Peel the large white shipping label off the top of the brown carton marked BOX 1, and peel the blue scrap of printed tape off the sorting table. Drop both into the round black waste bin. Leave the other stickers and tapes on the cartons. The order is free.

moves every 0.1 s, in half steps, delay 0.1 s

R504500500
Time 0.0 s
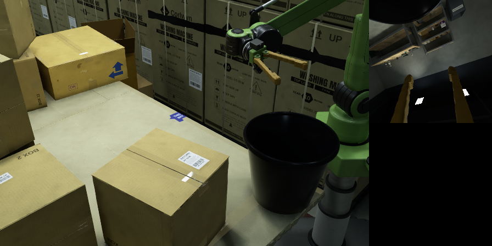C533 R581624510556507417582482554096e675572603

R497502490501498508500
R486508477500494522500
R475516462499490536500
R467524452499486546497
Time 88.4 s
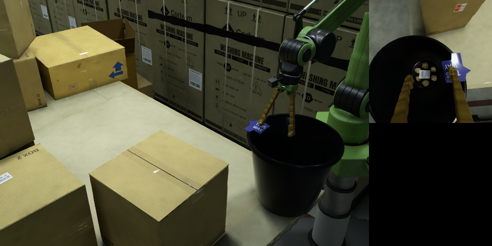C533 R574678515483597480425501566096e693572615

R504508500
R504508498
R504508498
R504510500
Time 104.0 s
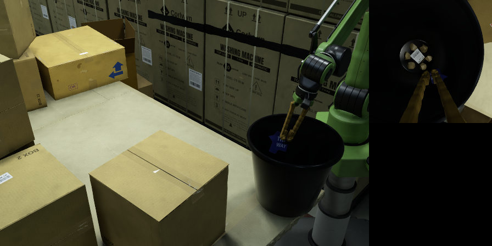C533 R586692523474596495403474503008e696573620

R504498500500500500540
R502498498500500500538
hold
hold
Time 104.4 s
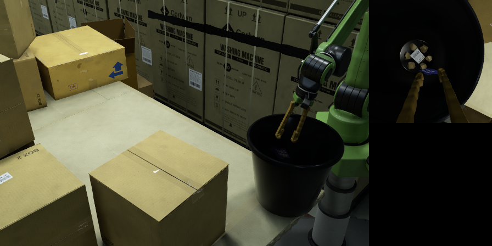C533 R586691523474596495403474503044e696573620

hold
hold
hold
hold
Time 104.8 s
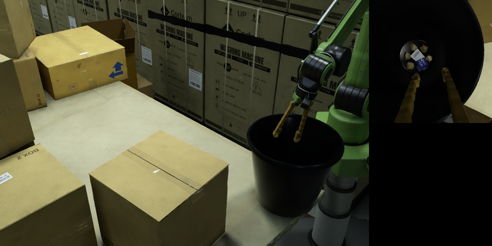C533 R586691523474596495403474503060e696573620

hold
hold
R504500498
hold
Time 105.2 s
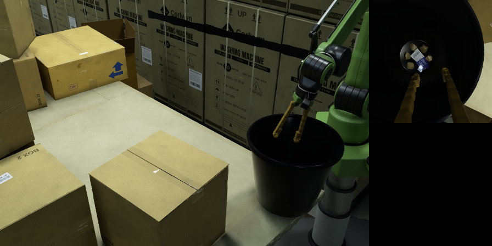C533 R586692523474596495403474503060e696573620

hold
hold
R504498500
hold
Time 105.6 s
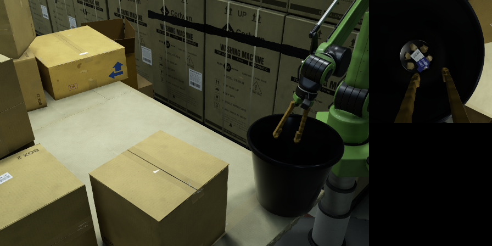C533 R586692523474596495403474503060e696573620

hold
R508474499500500500536
R512446501
R516420505
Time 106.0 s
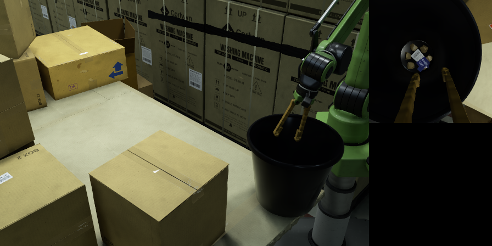C533 R587688523474596495403474503060e697573621

R516406505
R518398505
R518398503
R516408503
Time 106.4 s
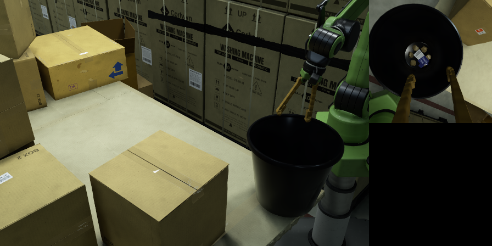C533 R590668524474597495403474503089e704576630

R514422503
R512440501
R510460499
R506480500
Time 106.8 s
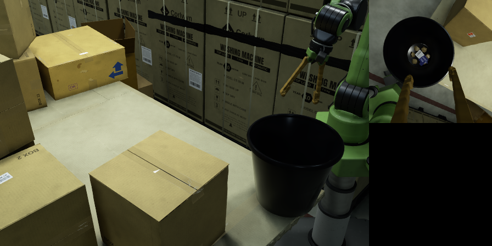C533 R592653525474596495403474503096e707578634

hold
hold
hold
hold
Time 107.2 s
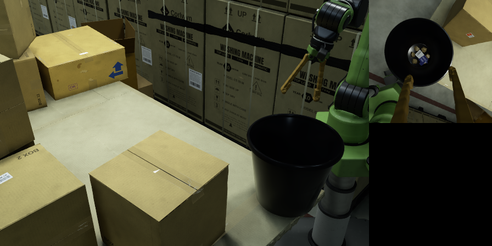C533 R592651525474596495403474503096e707578635

hold
hold
hold
hold
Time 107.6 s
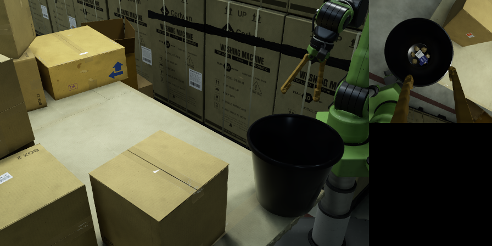C533 R592651525474596495403474503096e707578635

hold
hold
hold
hold
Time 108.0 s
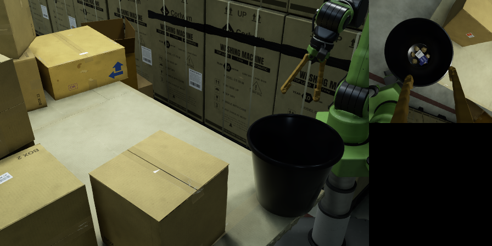C533 R592651525474596495403474503096e707578635

done
